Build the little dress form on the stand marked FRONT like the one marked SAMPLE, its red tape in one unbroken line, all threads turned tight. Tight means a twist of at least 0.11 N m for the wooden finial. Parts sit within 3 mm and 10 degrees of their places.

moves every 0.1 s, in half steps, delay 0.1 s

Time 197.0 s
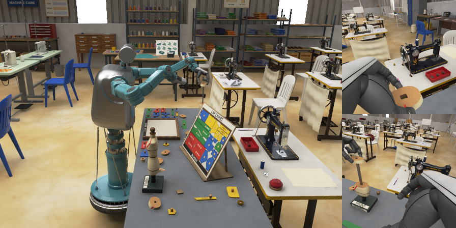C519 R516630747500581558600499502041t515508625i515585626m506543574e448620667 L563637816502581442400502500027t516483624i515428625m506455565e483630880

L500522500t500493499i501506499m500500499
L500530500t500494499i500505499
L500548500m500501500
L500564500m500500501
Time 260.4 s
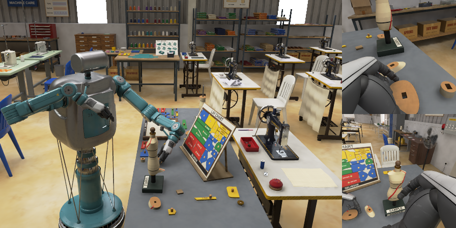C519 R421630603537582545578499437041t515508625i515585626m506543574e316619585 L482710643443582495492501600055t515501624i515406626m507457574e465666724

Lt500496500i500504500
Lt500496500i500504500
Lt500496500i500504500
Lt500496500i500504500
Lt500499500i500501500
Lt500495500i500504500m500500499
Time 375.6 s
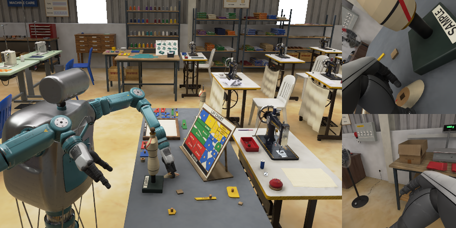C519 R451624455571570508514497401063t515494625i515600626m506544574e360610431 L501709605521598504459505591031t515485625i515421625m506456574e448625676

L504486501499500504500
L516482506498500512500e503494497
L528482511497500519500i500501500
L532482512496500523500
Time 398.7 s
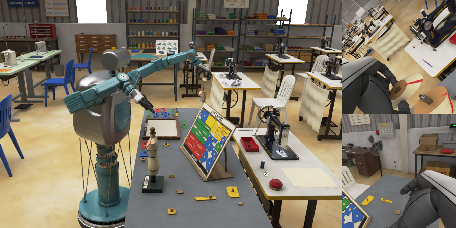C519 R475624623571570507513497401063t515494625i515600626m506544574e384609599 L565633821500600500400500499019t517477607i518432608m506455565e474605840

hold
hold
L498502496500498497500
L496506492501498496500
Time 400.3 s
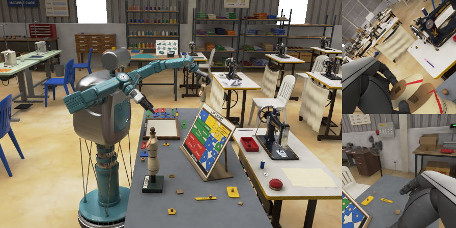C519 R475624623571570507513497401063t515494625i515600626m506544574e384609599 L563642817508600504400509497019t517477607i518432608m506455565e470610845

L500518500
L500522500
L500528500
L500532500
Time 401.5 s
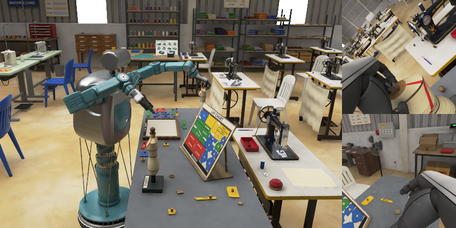C519 R475624623571570507513497401063t515494625i515600626m506544574e384609599 L563651817509600504400509497021t515478606i517429608m506455564e470614846

Lt500508502i499492500m500501505
Lt501504500m500500506
L500500500m500500506
Lm500501505
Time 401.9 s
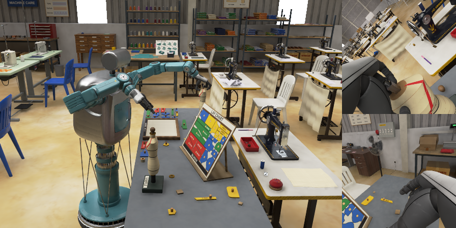C519 R475624623571570507513497401063t515494625i515600626m506544574e384609599 L563651817508600504400509497031t515485607i516422608m506456569e469614846

hold
hold
L499488502m500500501
L497474500e500486497
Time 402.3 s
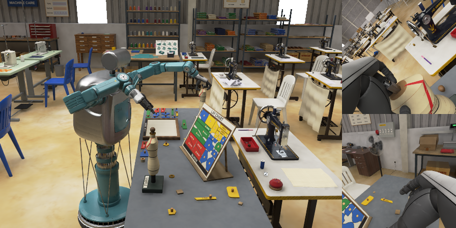C519 R475624623571570507513497401063t515494625i515600626m506544574e384609599 L563651817508600504400508497031t516485607i516421608m506457573e469614846

L497452482
L495436459
L490434434
L486436417500502500500t500497500i500503500
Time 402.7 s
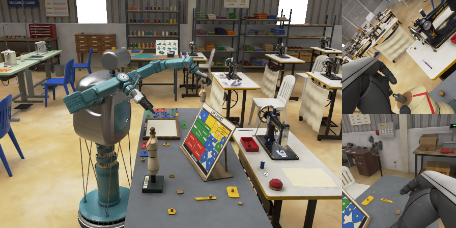C519 R475624623571570507513497401063t515494625i515600626m506544574e384609599 L562643813509600504400509497031t516485607i516421608m506457574e471610844

L481444408497506500500t500499500i500501500
L477452404494510500500t500497499i500503499m500500499e513462472
L474464401493514502500t501497499i501503499m500499500
L469474400492516501500
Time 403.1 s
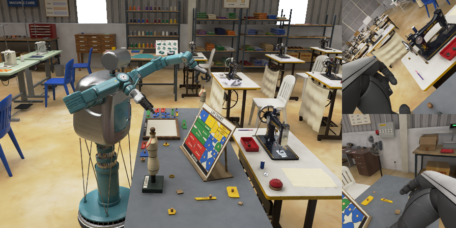C519 R475624623571570507513497401063t515494625i515600626m506544574e384609599 L558629792509600501400509502027t516482607i516424607m506457574e475603838

L462490400490516502500i500502500m500500501
L458500401489518504500t500499500
L453512405487518502500t500496499i500504499m500500498e509494487
L450522408487518502500t500501500i500501500m500500499e508494488
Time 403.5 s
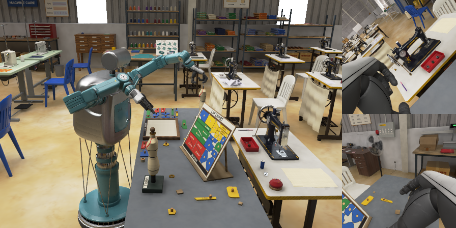C519 R475624623571570507513497401063t515494625i515600626m506544574e384609599 L549628770507600493401508514023t516480606i516426607m506456574e478599833

L448530413486516504500t500501501i500499501m500500501e509500489
L446538415488516505500t500502501m500500501e512502486
L444544418488516505500
L444546421488514505500
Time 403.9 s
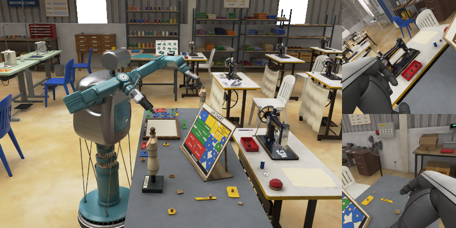C519 R475624623571570507513497401063t515494625i515600626m506544574e384609599 L538635751503599484403507525024t516480607i517426608m506456574e479599831

L443548422488512505500
L441550424488510505500
L442552427488510505500e520504470
L442554427488508505500
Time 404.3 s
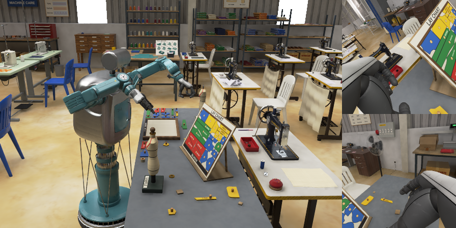C519 R475624623571570507513497401063t515494625i515600626m506544574e384609599 L525645734498597476405506532024t516480607i517426608m506456574e484601826

L442556427489506507500
L442556427490506505500
L442556430490506505500
L440554428488504505500
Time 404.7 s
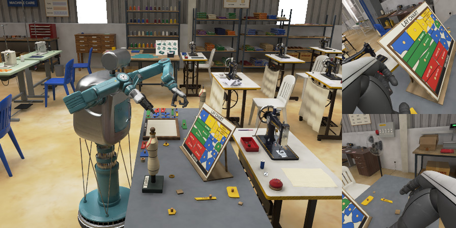C519 R475624623571570507513497401063t515494625i515600626m506544574e384609599 L512657718493595469407505536024t516480607i517426608m506456574e489603817

L440552428488502505500e529524435
L442552427490500505500
L442552427490500505500
L441550424489498507500
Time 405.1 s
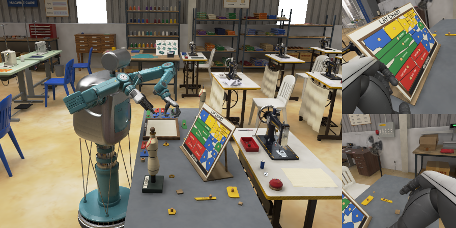C519 R475624623571570507513497401063t515494625i515600626m506544574e385610599 L499668703489592462407504537024t516480607i517426608m506456574e496608803

L440550423489498504500e514546407
L440548423489496504500e507546406
L440546423490496505500e498550404
L441546421490496505500e492554407
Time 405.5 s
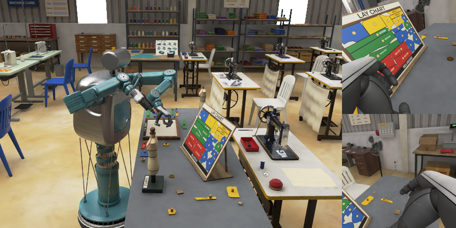C519 R475624623571570507513497401063t515494625i515600626m506544574e384609599 L487678686486588455406503535024t516480607i517426608m506456574e499618784

L441546421490494505500e482556404
L441544421492494504500e474556407
L440544420490494502500e466556408
L441544421490492502500e458568417
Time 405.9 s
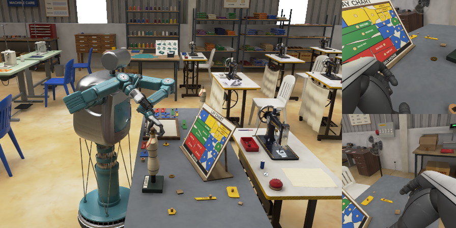C519 R475624623571570507513497401063t515494625i515600626m506544574e384609599 L474688669485585449405502531024t516480607i517426608m506456574e495629764

L447546429493494502500e454586434
L455542438496496502500e451588453
L471536460496496502500e461568472
L487526478e476542488
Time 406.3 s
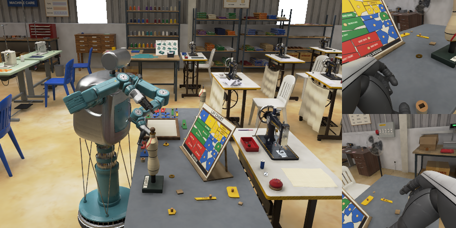C519 R475624623571570507513497401063t515494625i515600626m506544574e384609599 L463697654486582445404501527024t516480607i517426608m506456574e486646749

L496514492e490522497
hold
hold
hold
hold
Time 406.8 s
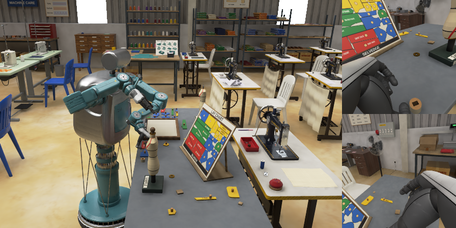C519 R475624623571570507513497401063t515494625i515600626m506544574e384609599 L462699653486582444403501526024t516480607i517426608m506456574e482651747

Lt501501503i499497505
Lt502509513i498487514
Lt499520517i498476516
Lt497527512i500474509
Lt499522504
Lt499512499
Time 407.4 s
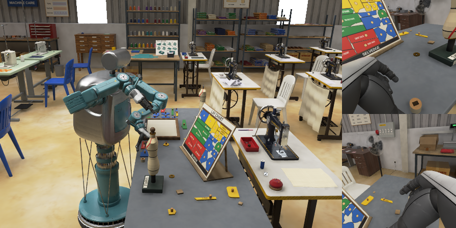C519 R475624623571570507513497401063t515494625i515600626m506544574e384610599 L462699653486582444404501526056t516500624i514401625m506456574e482651747

hold
hold
Lt500497501i500503501
Lt500491501i500508501
Lt500489501i500512501
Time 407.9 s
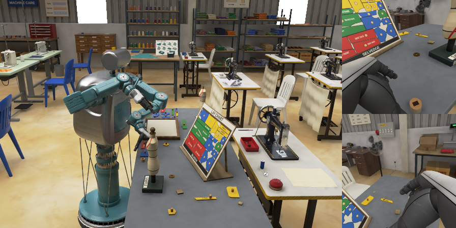C519 R475624623571570507513497401063t515494625i515600626m506544574e384610599 L462699653486582444404501526070t515511623i515396624m506456574e482651747

Lt500488500i500510500
Lt500489500i500506499
Lt500489500i500508499
Lt500487500i500511500
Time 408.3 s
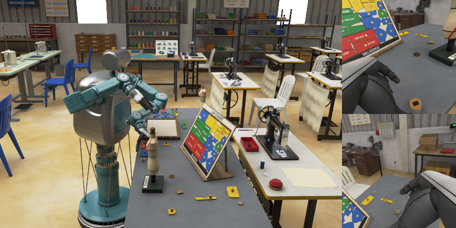C519 R475624623571570507513497401063t515494625i515600626m506544574e384610599 L462699653486582444404501526049t515497624i515410626m506456574e482651747

Lt500489500i500511500
Lt499500500i500503500
Lt500498500i500504500m500500499
Lt500501500m500500501
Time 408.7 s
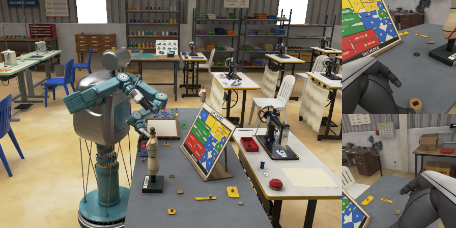C519 R475624623571570507513497401063t515494625i515600626m506544574e384610599 L462699653486582444404501526031t515485625i515421626m506456574e482651747

Lt500497500i500505500
Lt500496500i500504500m500500501
Lt500495500
Li500504499m500500499
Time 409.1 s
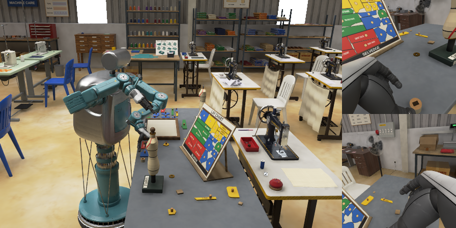C519 R475624623571570507513497401063t515494625i515600626m506544574e384610599 L462699653486582444404501526028t515484625i515425626m506456575e482651747

Lt501493499i501508499m500500497
L498502499t500499500i500499500m499500500
L496506492m500500501
L495510485e485518493
